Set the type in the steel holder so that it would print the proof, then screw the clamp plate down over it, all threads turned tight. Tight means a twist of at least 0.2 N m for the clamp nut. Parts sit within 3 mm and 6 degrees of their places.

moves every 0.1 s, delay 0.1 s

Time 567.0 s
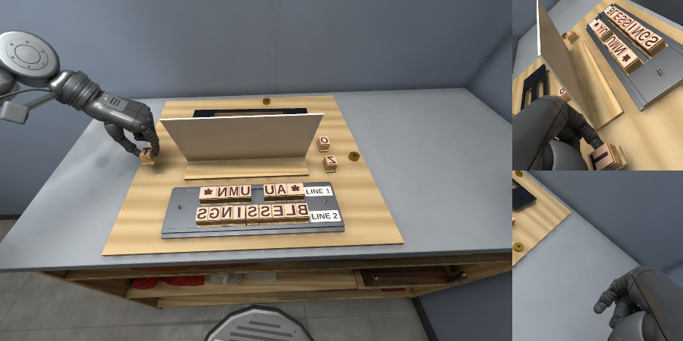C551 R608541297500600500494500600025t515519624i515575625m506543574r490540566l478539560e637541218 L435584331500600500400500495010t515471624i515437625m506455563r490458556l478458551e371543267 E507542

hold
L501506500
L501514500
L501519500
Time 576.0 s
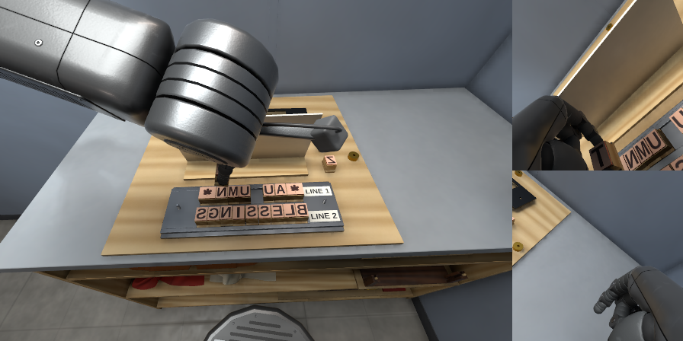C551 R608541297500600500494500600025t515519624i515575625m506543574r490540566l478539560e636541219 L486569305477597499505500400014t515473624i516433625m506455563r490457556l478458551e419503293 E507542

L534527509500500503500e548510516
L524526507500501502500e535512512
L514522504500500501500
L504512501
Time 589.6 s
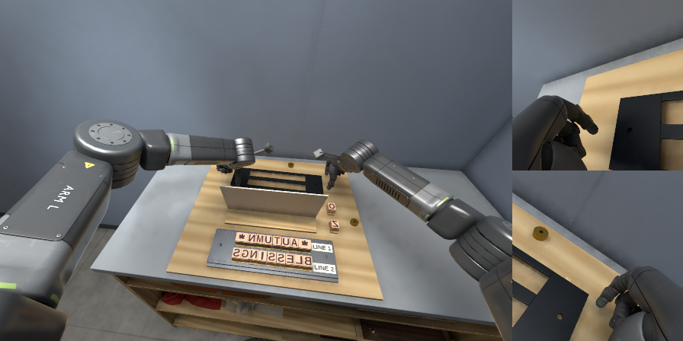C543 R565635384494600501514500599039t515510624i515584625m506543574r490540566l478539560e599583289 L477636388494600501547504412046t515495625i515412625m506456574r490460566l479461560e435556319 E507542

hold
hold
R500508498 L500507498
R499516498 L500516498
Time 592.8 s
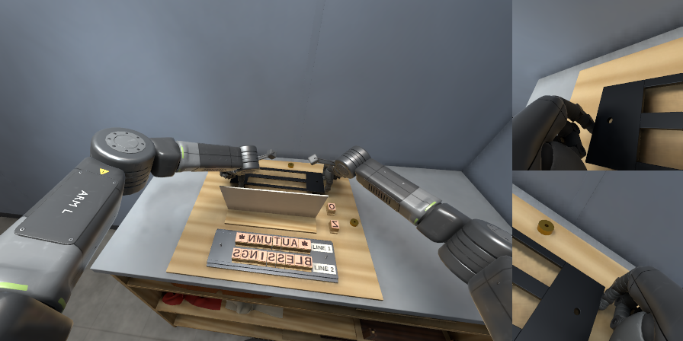C543 R563641385494600500516501599033t510514624i513582625m506543570r490540562l479540556e596586289 L479642387493600501549504413046t515495624i516412625m506456574r490460566l479461560e438560319 E507542

R491483500i502499500l500500499 L508484498
R490479499t505498501i502500500m500500501r500500501l500500501 L508479497
R490476498t505498501m500500502r500500502e503489503 L507476496
R490471497m500500503l500500502 L507472495i503513500
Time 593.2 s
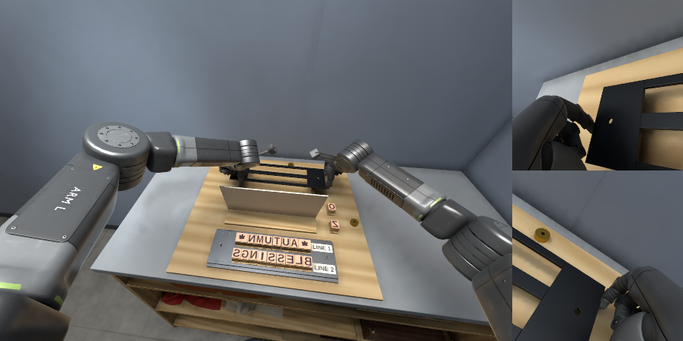C543 R563635385494600500516501599035t510513624i513583625m506543569r490541561l479540556e597584289 L479636387493600501549504413046t515495624i516412625m506456574r490460566l479461560e437558319 E507542

R490466495t505497501r500500502 L507467494e497479500
R490461493 L507461491
R490458491i502500500m500500501l500500501 L507458488
R490457487r500500501 L506457485
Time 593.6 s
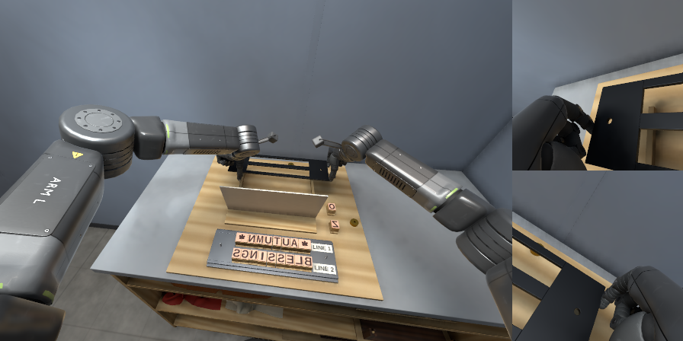C543 R562622383494600501516500599035t510513624i513583625m506543571r490541563l478540557e601579289 L479623385493600501549505413046t515495624i515412625m506456574r490460566l479461560e434550319 E507542

R489457483m500500501 L506458481
R489459479 L505459477e489474494
R488462475 L504462473
R488466471500497501500 L504466469500502500500i505513501
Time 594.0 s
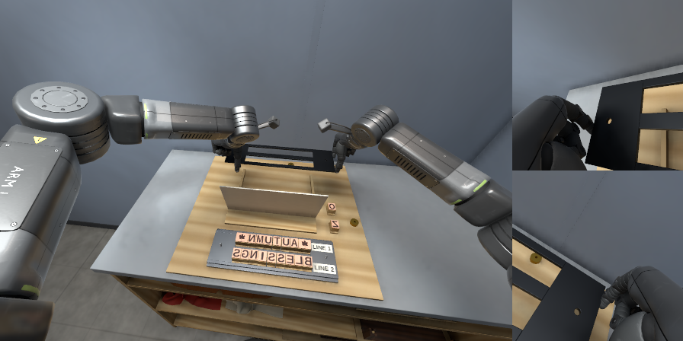C543 R562606376494600501516500599035t509513624i513583625m506543572r490541564l478540558e605573288 L478607378493600501549505413046t515495624i514412625m506456574r490460566l479461560e428540317 E507542

R488469468e513487492 L503469465
R487473465i502500501l501499501 L503473462
R487477463500497501500 L502477460
R487481461m500500501 L502481458e488484491
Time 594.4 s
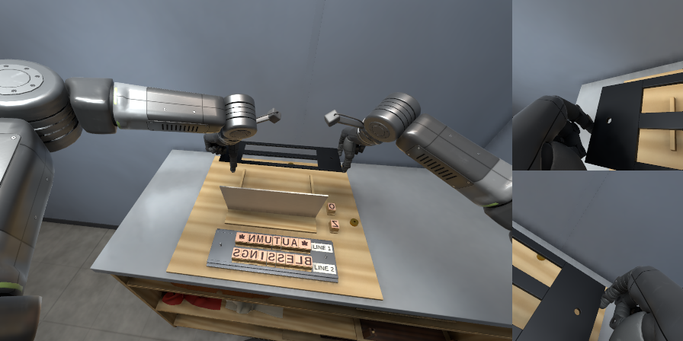C543 R560596363494600501515500599035t509513624i513584625m506543572r490541564l479539559e611569284 L477597365492600501550505413047t515495624i514410625m506456574r490460566l479461560e422532313 E507542

R487484460 L502484458
R487488459 L501488456499502499500i506515500
R487492458500497501500 L501491456i506516500
R486496457 L501494456
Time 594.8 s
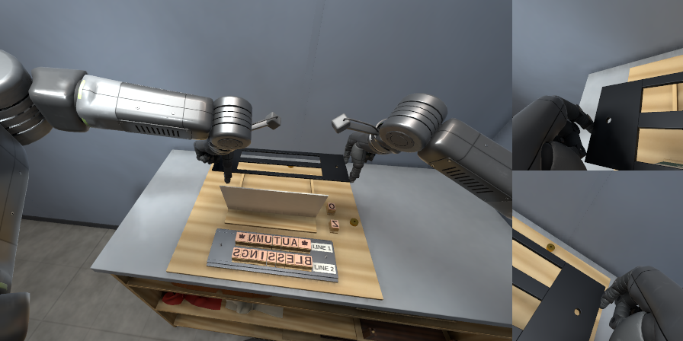C543 R558590346494600501515500599035t509513624i513584625m506543573r491541564l479539559e619567277 L475592346493600501551504414047t515495624i514410625m506456574r490460566l479461560e415527309 E507542

R487499457 L501498456e497491495
R487503458500497501500e510499487 L501503456i506517500e500494497
R487508458 L501507456e503498500
R487514461 L502513459500502499500e508497502
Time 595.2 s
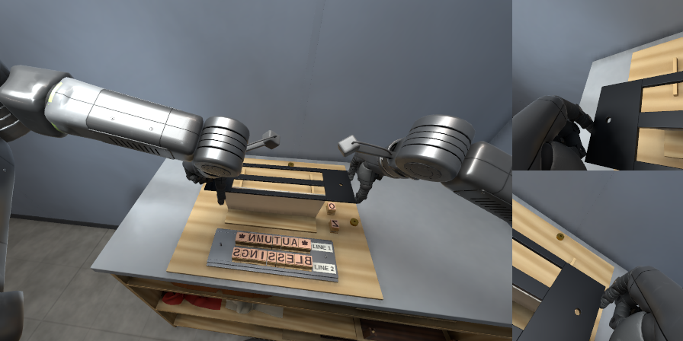C543 R556592329494600502514499599035t509513624i513584625m506543573r491541564l479539559e624567270 L473593329492600501551504414047t515495624i514410625m506456574r490460566l479461560e414525308 E507542

R488521464499497501500 L502519463e513494503
R488528469 L502526468i506518500e517500506
R489532475500497501500 L503531474e519511510
R490536481 L504536481i506519500
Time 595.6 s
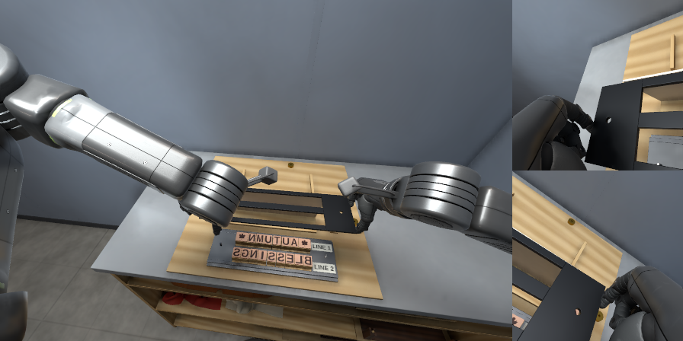C543 R555601319494600501514500599035t508513624i512584625m506543573r491541564l479539559e626570266 L472602318492600501552504415047t515495624i514410625m506456574r490460566l479461560e417525310 E507542

R491538487 L505538487
R491538491 L505538491
R491538494 L505537495i506519499
R491535496 L505534498
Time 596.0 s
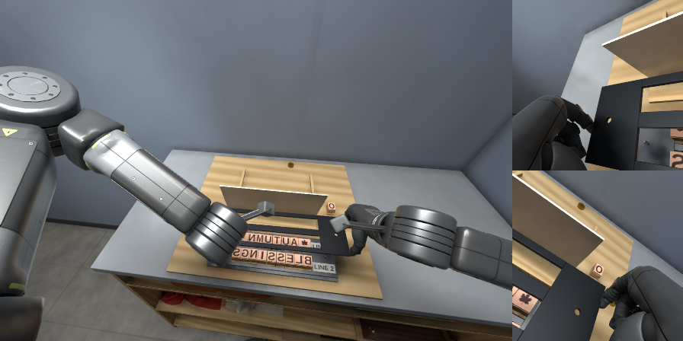C543 R554619314494600500513500599035t508513624i512584625m506543573r491541564l479539559e627578259 L471620313492600500552504414047t515495624i514411625m506456574r490460566l479461560e424537316 E507542

R491531498 L506531499i506519499
R491527498 L506527499
R491523498 L506523499
R491518499 L506518500
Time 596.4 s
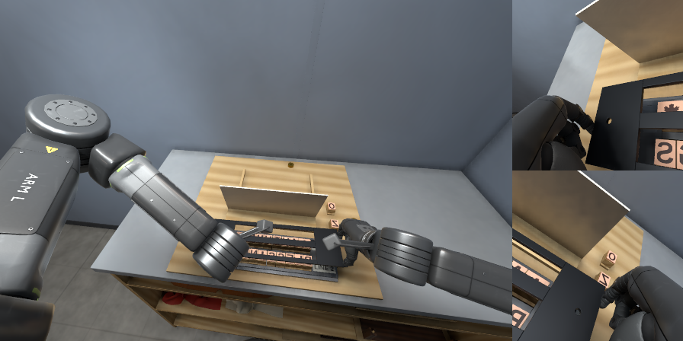C543 R554630314495600500513500599035t508514624i512584625m506543573r491541564l479539559e626582257 L471631313492600500552504414046t515495624i515412625m506456574r490460566l479461560e426545317 E507542

R491514499 L506513500i506517500
R491509499 L507508499
R491505498 L507505499
R491502498e499500503 L506503499
